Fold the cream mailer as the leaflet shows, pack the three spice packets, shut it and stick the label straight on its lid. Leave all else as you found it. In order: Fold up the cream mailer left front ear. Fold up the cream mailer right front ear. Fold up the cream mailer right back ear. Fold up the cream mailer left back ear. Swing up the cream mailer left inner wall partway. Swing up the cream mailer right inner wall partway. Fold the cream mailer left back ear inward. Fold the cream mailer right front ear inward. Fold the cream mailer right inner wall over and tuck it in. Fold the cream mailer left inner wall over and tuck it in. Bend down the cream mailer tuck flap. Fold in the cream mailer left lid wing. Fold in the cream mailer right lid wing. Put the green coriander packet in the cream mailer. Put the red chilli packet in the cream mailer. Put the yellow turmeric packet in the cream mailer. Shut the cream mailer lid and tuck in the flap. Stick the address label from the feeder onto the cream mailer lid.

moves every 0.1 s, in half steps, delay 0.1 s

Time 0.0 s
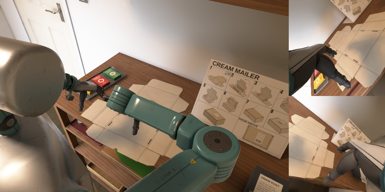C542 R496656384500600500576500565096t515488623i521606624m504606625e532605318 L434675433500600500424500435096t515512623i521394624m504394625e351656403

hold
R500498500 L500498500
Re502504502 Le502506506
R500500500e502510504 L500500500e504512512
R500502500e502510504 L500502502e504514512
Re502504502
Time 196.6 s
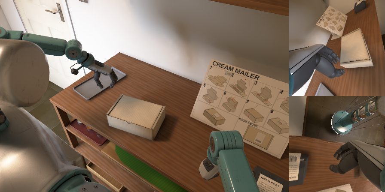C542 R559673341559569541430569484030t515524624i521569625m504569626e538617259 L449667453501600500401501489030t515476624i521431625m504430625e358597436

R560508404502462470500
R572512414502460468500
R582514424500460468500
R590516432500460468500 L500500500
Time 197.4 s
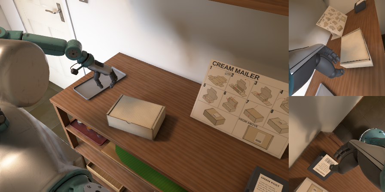C542 R585677315555547569473588462030t515524624i521569625m504569626e528602241 L449667453501600500401501489030t515476624i521431625m504430625e358597436

hold
hold
hold
hold
R500522506508500494500i500499500m500499500
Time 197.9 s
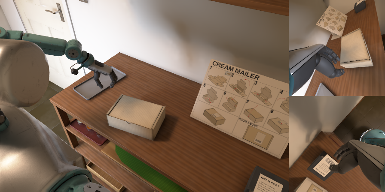C542 R585677316555547569473588462030t515524624i521569625m504569626e528602241 L449667453501600500401501489030t515476624i521431625m504430625e358597436

R502542512514498490500t500501500
R502550514516496488500
R504546518516496488500t500502500i500498500m500498500
R508540524516498490500t500503500
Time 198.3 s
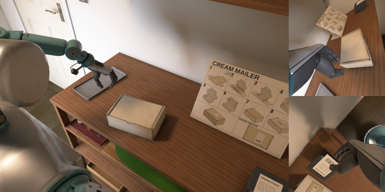C542 R586684318557536574480593470028t515525624i521568625m504568626e529605242 L449667453501600500401501489030t515476624i521431625m504430625e358597436

R516530528512500490500t500506499i500495499m500497499
R516516524506500494500t500503500i500495500m500495500
R512506518t500503500i500495500m500495500
R508500508t500502500i500496500m500495500
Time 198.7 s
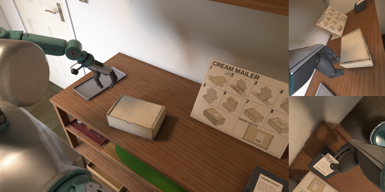C542 R589690324558528577485596476018t515530624i521563625m504563625e532611246 L449667453501600500401501489030t515476624i521431625m504430625e358597436

R502500504t500503500i500498500
Rt500499500m499500500
R500500500t500503499i500497499m500499499
Rt500501500i500498500m500498500
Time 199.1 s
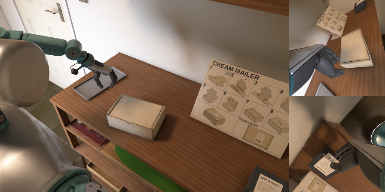C542 R589690324558528577485596476014t515531624i521560625m504561625e532612246 L449667453501600500401501489030t515476624i521431625m504430625e358597436

Rt500503500i500496500m500496500
Rt500502501m500496501
Rt500503500i500496500m500496500
Rt500503500i500496500m500495500
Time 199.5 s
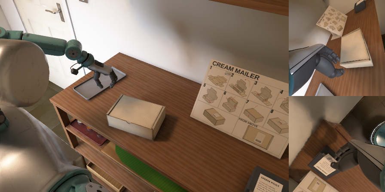C542 R589690324558528577485596476007t516534624i521556625m504556625e532612246 L449667453501600500401501489030t515476624i521431625m504430625e358597436

Rt500504500i500495500m500495500
Ri500496500m500496500
Rt499504500i500497500
Rt500501500i500499500
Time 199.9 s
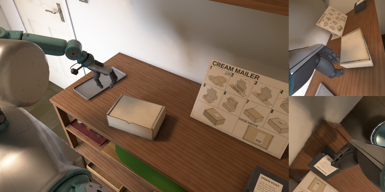C542 R589690324558528577485596476000t516537624i521552626m504552626e532612246 L449667453501600500401501489030t515476624i521431625m504430625e358597436

Rt500503499i500497499m500498499
Rt501507497i499495497m500497498
Rt501510496i499494497m500496498
hold
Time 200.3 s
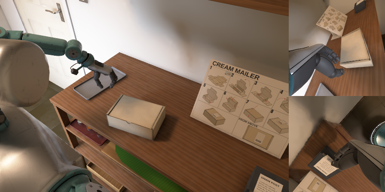C542 R589690324558528577485596476000t515539624i521551625m504551625e532612246 L449667453501600500401501489030t515476624i521431625m504430625e358597436

Ri500494498
Rt501508498
hold
hold
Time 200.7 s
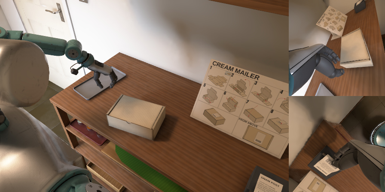C542 R589690324558528577485596476000t516539624i522550625m504551625e532611246 L449667453501600500401501489030t515476624i521431625m504430625e358597436

R500492500
R500484498
R496472496
R492458496498500502500
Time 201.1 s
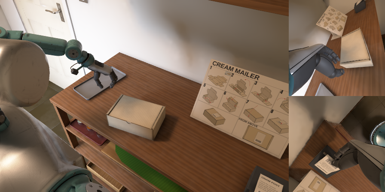C542 R589686324558528577485596476000t516539624i522551625m504551625e531610245 L449667453501600500401501489030t515476624i521431625m504430625e358597436

R480438500494498504500
R468426512494498506500
R450438536494496504500
R438458558496494502500
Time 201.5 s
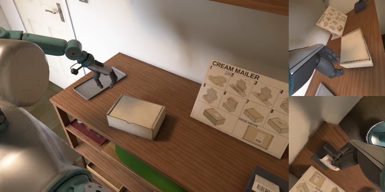C542 R582673327556533576482594472000t516539624i522551625m504551625e529604242 L449667453501600500401501489030t515476624i521431625m504430625e358597436

R434474572498492502500
R434482578500492502500
R434488582500494500500
R436494582500494500500
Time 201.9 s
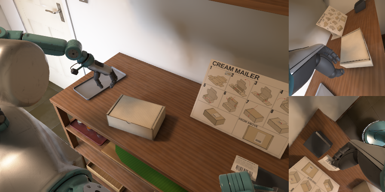C542 R568669343552534578483594470000t516539624i522551625m504551625e533610248 L449667453501600500401501489030t515476624i521431625m504430625e358597436

R438496584500494502500e530544564
R440498586500494502500e528546572
R440498586498494500500e526546580
R438502582498494500500
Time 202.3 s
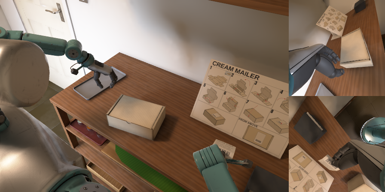C542 R555668361548535580484594469000t516539624i522551625m504551625e539620262 L449667453501600500401501489030t515476624i521431625m504430625e358597436

R438498584498494500500
R436500582498494502500
R432500578500494502500
R430500574500494500500
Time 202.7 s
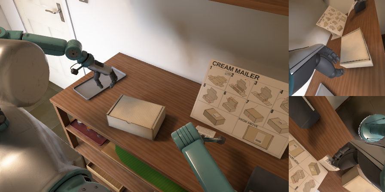C542 R541668378544536582485593467000t516539624i522551625m504551625e541629281 L449667453501600500401501489030t515476624i521431625m504430625e358597436

R426500572500494500500
R422502570
R420502566498496502500
R420502566498496502500
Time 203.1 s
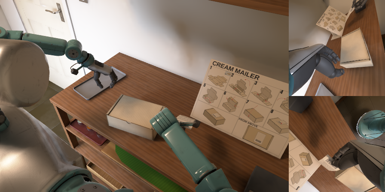C542 R525668393541537583485593466000t516539624i522551625m504551625e538635301 L449667453501600500401501489030t515476624i521431625m504430625e358597436

R420502564500496500500
R418504564500496500500
R416504560
R414506558500498500500
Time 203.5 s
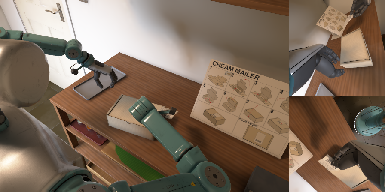C542 R508669406539538584486593465000t516539624i522551625m504551625e529638320 L449667453501600500401501489030t515476624i521431625m504430625e358597436

R412508556500498500500
R410508554
R410508552
R416508546
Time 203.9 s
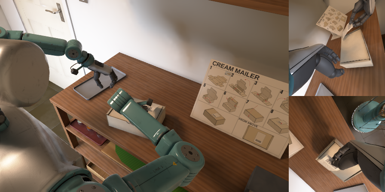C542 R489671418539538584486593465000t516539624i522551625m504551625e517639336 L449667453501600500401501489030t515476624i521431625m504430625e358597436

R446504528
R480502510
hold
hold
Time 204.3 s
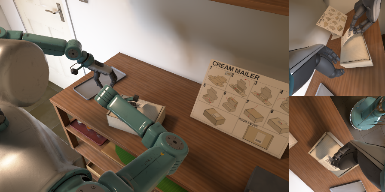C542 R482672422539538584486593465000t516539624i522551625m504551625e511639341 L449667453501600500401501489030t515476624i521431625m504430625e358597436

hold
R500518500496496496500
R502538500490494490500
R502548500488496494500
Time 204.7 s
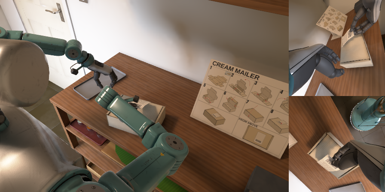C542 R482675422538539584490592462000t516539624i522551625m504551625e510640342 L449667453501600500401501489030t515476624i521431625m504430625e358597436

R502546500488498502500
R502540498488500504500
R500530498490500504500
R500516500
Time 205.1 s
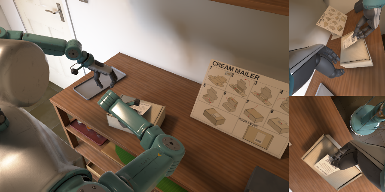C542 R482684421537546580489588454000t516539624i522551625m504551625e508642342 L449667453501600500401501489030t515476624i521431625m504430625e358597436

hold
hold
hold
hold
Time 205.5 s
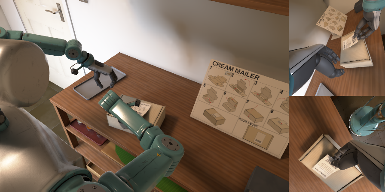C542 R482685421537547580489588454000t516539624i522551625m504551625e508642342 L449667453501600500401501489030t515476624i521431625m504430625e358597436

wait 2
R500500500500502500500 L544512490502516500500
R498500500500504500500 L588522480506534500500
R500500500500504500500 L610528476506542500500
R500500498500504500500 L608528476506542498500
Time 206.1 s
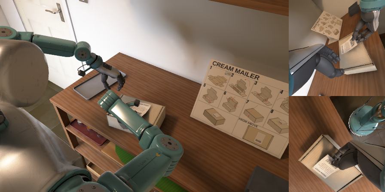C542 R482685421538547579488588454000t516539624i522551625m504551625e508642342 L464671450501600503400500508030t515476624i521431625m504430625e373601439

R498500498 L604528476506542498500
L602532474506540498500
L596544466506530498500e602542476
L580556462504518498500e586538472
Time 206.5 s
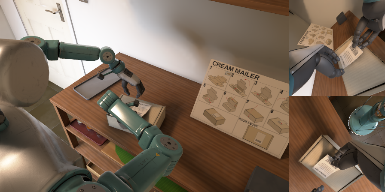C542 R482685421539547579487588454000t516539624i522551625m504551625e507642342 L485678444503600506406501535030t515476624i521431625m504430625e395611436

L546550476
L516538492
L500526502
L498520500
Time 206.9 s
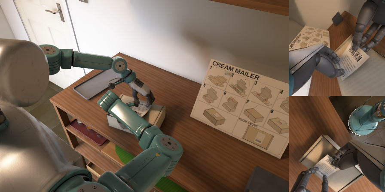C542 R482685421539547579487588454000t516539624i522551625m504551625e507642342 L491686441503600506407501538030t515476624i521431625m504430625e403616433

L500514500
L500508500
Ri499493497 L500508502
Lt500499501i500498501
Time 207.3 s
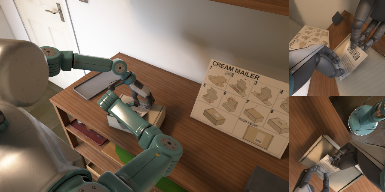C542 R482685421539547579487588454000t516539624i522551625m504550625e507642342 L491688441504600507407501538030t515476624i521432625m504430625e403618432

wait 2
Li500498500
Rt500504499i499497499m500499500 L498510500i500498500
Rt501500500i500499500m500499500
Rt500499500i500501500m500501500
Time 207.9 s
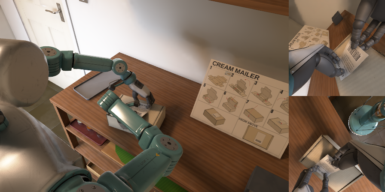C542 R482685421539547579487588454000t516539624i521551625m504551625e507642342 L491688441504600507407501538031t516476625i521430625m504430625e403618432

Rt500498500i500502500m500502500 Lt499499499
Rt500498500i500503500m500503500
Rt500497500i500503500m500503500
Rt500492500i500512500m500510499
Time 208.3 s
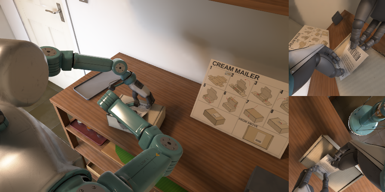C542 R482685421539547579487588454002t516537624i521553625m504553626e507642342 L491688441504600507407501538031t515476624i521431625m504430625e403618432

Rt500494500i500512499
Ri500511499m500508500
Rt499499500i500503500m500507501
Ri500499501m501508501 Lt499499500i500499501
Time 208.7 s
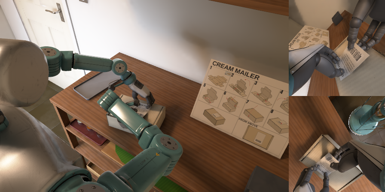C542 R482684421539547579487588454016t516531624i521565625m504558624e507642342 L491688441504600507407501538030t515476624i521431625m504430625e403618432

hold
R500506498498500500500i500498500m501508501
Rm500509502
Lt501501500
